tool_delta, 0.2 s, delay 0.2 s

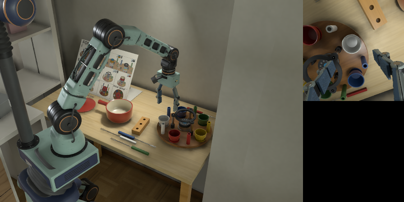R 90 861 1262, 1 100 1, -75 0 66, 91. Base. Camera 997, 1 56 83, 100 -1 0

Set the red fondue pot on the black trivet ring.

R528594497500501515467 B500500500
